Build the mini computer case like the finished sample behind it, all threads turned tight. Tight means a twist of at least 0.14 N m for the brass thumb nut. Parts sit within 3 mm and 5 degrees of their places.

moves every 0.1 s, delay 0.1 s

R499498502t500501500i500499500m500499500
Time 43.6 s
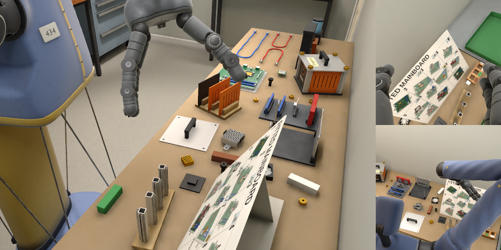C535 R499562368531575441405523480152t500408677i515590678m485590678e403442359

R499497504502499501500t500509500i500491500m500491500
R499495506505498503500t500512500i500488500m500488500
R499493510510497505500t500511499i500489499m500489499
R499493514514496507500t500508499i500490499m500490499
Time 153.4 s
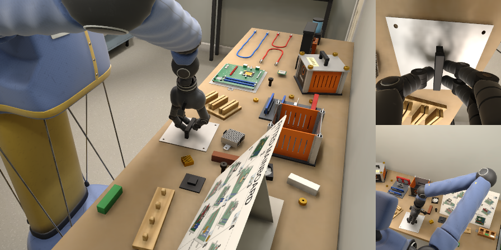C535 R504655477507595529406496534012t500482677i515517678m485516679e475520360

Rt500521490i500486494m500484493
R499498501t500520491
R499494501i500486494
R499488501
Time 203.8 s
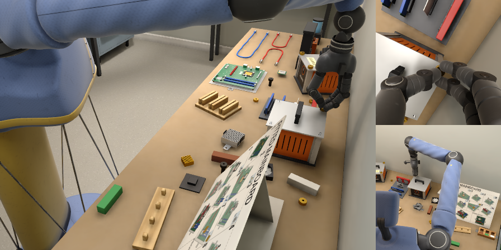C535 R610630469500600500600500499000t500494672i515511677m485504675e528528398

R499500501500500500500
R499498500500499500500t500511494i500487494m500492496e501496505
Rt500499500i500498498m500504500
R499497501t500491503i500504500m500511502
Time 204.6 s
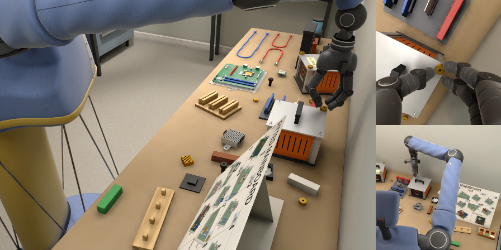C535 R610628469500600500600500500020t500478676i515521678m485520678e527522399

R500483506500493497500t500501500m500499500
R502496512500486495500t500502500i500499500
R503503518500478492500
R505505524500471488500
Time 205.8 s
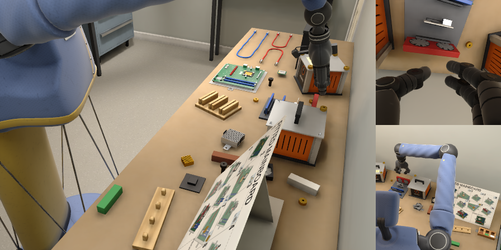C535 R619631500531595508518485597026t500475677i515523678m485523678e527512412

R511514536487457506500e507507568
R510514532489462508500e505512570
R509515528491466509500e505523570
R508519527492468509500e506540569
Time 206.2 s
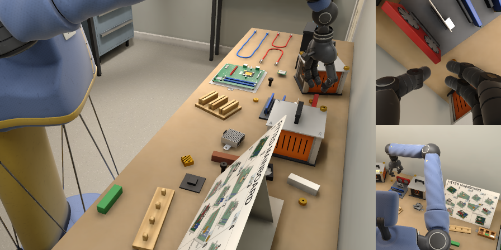C535 R624638515518598506456502590026t500475677i515523678m485523678e530513440

R507523525493471509500e504552569
R505524520495477508500e500553564
R503521515497484506500e497545552
R500515507499492502500e498534530
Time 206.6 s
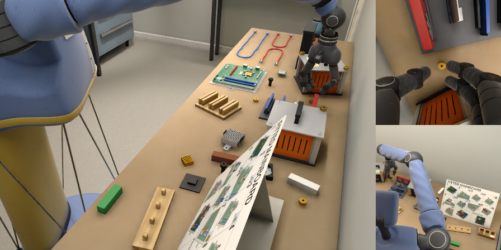C535 R627647525502600501423501564026t500475677i515523678m485523678e531530467

R498508502499497500500e500524514
R498504499e501517507
R498503499e500513507
Re500511506
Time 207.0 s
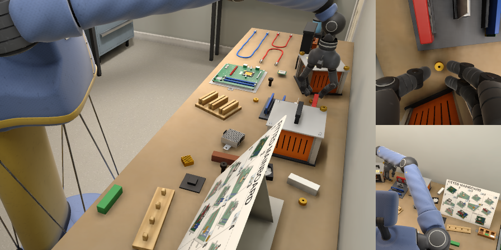C535 R627652527500600500418500557026t500475677i515523678m485523678e531538473

hold
hold
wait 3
R497498500
hold
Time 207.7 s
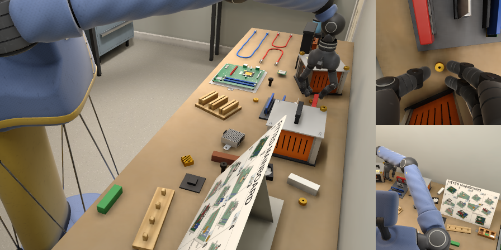C535 R627653527500600500418500558026t500475677i515523678m485523678e531539473

hold
hold
R499508499
R500516499500501499500e501524506
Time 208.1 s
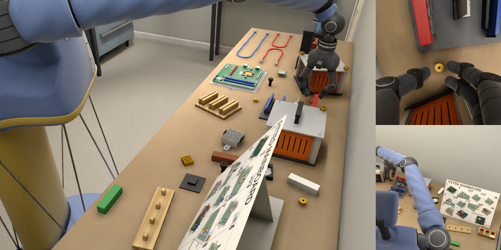C535 R627652527500600500418500558026t500475677i515523678m485523678e531538473

R500519500e502528506
R499516500t500505500i500495500m500495500e501525507
R498508500t500506500i500494500
Rt500506500i500494500m500494500
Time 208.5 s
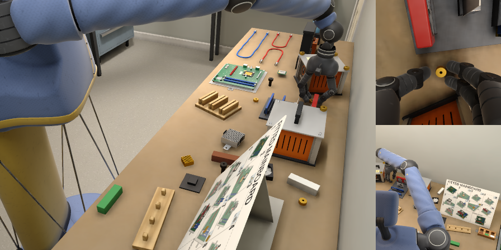C535 R628660526501600500419501558024t500476677i515522678m485522678e532546473

Rt500506500i500494500m500494500
Rt500504499i500497499m500497499
Rt500508497i500495498m500495498
Rt500509496i500494497m500494497
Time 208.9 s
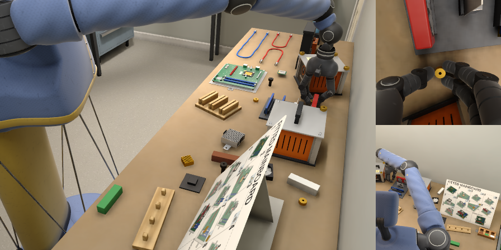C535 R628660526501600500419501558012t500482677i515516678m485516678e532546473

R497495501i500494498m500494498
R497489501t500509497i500493498m500493498
R498479500
R497473498501499500500
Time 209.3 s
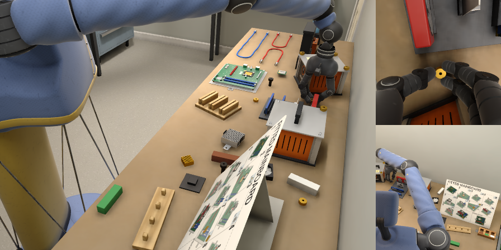C535 R627658526501600500419501558008t500484676i515515678m485515678e532545472

R496467492500493500500t500508497
R493465484500485501500
R489464476500476501500
R487466467500469500500t500506497i500494498m500495498
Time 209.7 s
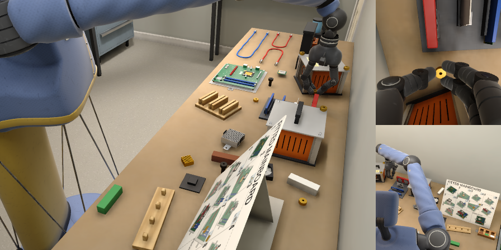C535 R626646524501600500413501549008t500484676i515515678m485515678e532534466

R485471460500463500500e499466455
R483475456500458501500i500495498e496468455
R482477453500454501500i500494498
R481478452499452500500t500508497i500493497m500494498
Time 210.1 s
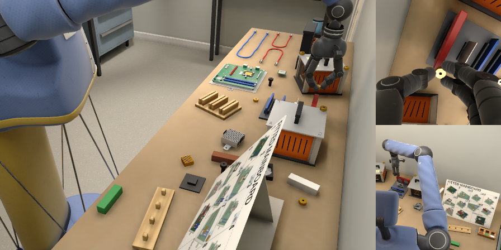C535 R621634507501600500400501498009t500484676i515515678m485515678e530516445

R480479449499450500500
R480481448500448501500
R480485448500448501500
R481489449499449500500
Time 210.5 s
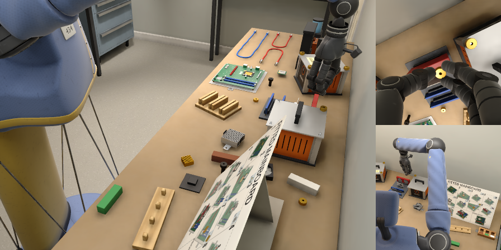C535 R613626485501600500427501432008t500484676i515514677m485515678e523497427

R481493450499451500500
R482496454500454501500e486484474
R482499455500455501500e490494467
R483501456499457500500e492501462
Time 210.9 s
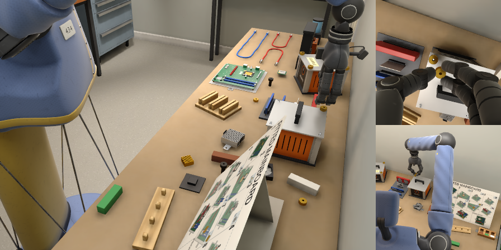C535 R605623464501600500490500401008t500484676i515514677m485515678e515484414

R484501457499458500500e492503462
R485502461499461501500e493506466
R486503465500465501500e494507469
R489505474500473501500e497508477
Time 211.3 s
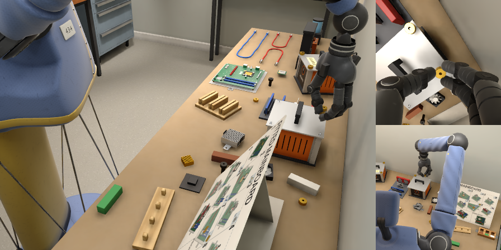C535 R599624445501600500549500413008t500484676i515514677m485515678e510484398

R492506481499480500500e499509483
R495505492499489500500e502511490
R498502498e504511494
Re504508497
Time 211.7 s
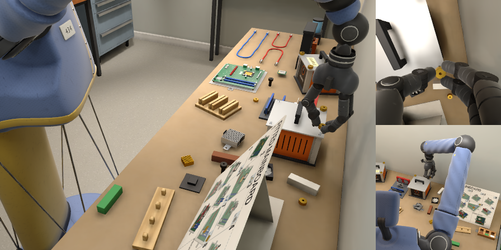C535 R596627437500600500573500432008t500484676i515514677m485515678e508486389

hold
hold
hold
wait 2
R500498502
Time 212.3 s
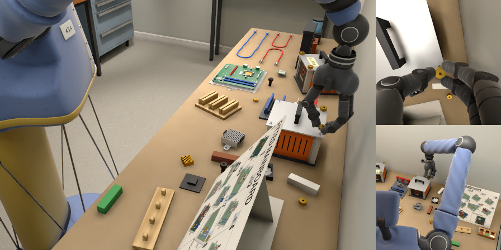C535 R596627436500600500573500432008t500484676i515514677m485515678e508487388

hold
hold
hold
R499501502
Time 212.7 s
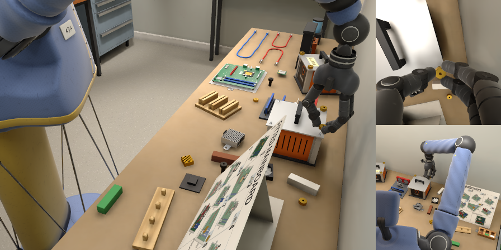C535 R596627437500600500573500432008t500484676i515514677m485515678e509487388

R499503503e505512495
R499504503500500499500
R499504501
R498503501
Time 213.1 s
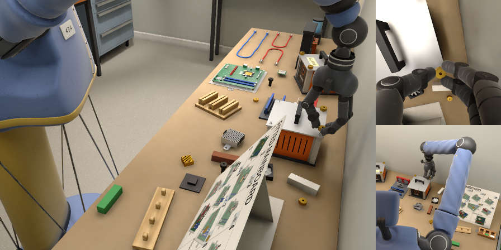C535 R596629437501600500573500432008t500484676i515514677m485515678e509490387

R498502501
R499502501
R499502501
R499502501
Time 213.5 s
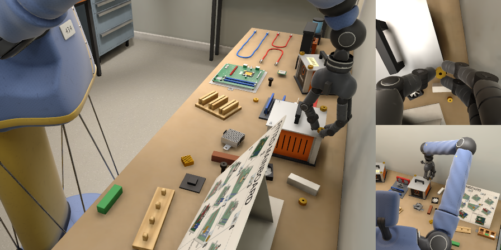C535 R596631437501600500573499432008t500484676i515514677m485515678e510490387

R499501501500504500500m500493497
R500499502500522500500
R500499502500541500500
R500500502501550500500
